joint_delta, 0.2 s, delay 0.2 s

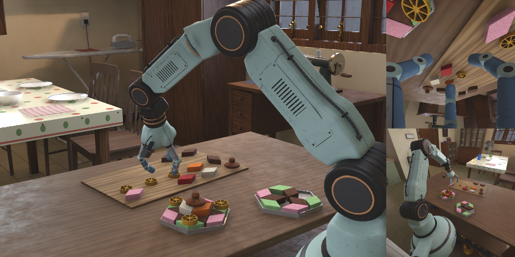R joints 94 35 90 -13 48 17, -146 -578 109, -37 -11 -92, -18 -97 18, 59, tips 0 -38 147, 33 19 147, -32 18 146. Torso joints 154. Base. Camera 846 243 551, -78 -57 -25, -59 81 -1

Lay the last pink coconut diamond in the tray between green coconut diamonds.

R464609353504507452499t500499500i500500500m500500500 B500500500
